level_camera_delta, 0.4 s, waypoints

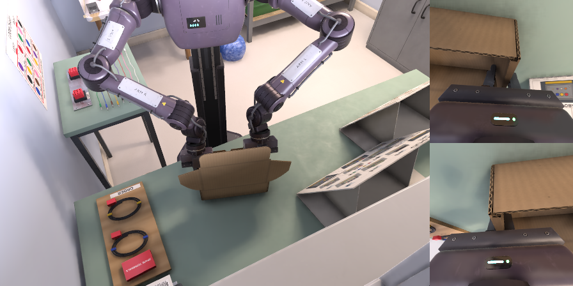R -104 889 548, 5 88 -47, 99 0 10, 9. L 113 873 575, 4 88 -48, 99 3 13, 23. Base. Camera 1764, -5 78 63, 100 6 0

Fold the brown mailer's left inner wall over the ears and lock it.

R498511501501500500496 L505505500501499497484 B500500500
